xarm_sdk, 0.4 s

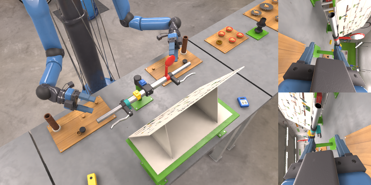R 570 -254 159, 70 65 -30, 0 -41 -91, 62. L 572 262 157, 69 -66 -30, 0 -41 91, 62. Base. Camera 1190 -371 973, -52 33 -79, 60 80 -6
right.set_servo_cartesian([570.2, -254.3, 158.5, -108.1, -16.6, -41.6])
right.set_gripper_position(561)
left.set_servo_cartesian([572.4, 262.2, 157.4, 108.0, -16.8, 41.3])
left.set_gripper_position(561)
base.move(0.0, 0.0, 0.0)

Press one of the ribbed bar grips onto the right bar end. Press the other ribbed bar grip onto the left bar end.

right.set_servo_cartesian([528.6, -294.1, 151.2, -123.0, -27.7, -36.1])
left.set_servo_cartesian([529.7, 302.5, 149.2, 122.8, -27.9, 35.7])
base.move(-0.1, 0.1, 0.0)
